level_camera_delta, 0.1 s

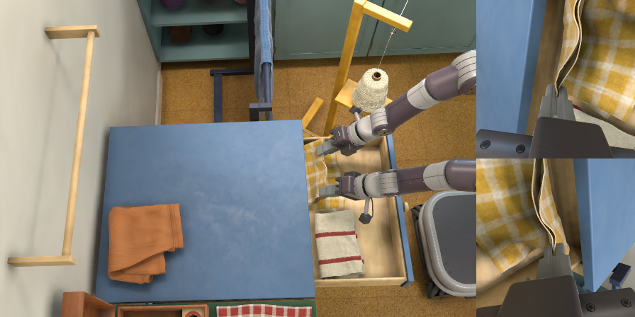R 186 1464 664, -68 73 -5, -73 -68 -3, 3. L 186 1463 531, -71 69 15, 70 72 3, 3. Base. Camera 2246, -4 91 40, 100 5 0

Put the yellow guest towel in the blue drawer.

R511512500500500494501 L512512500500500495501 B500500500
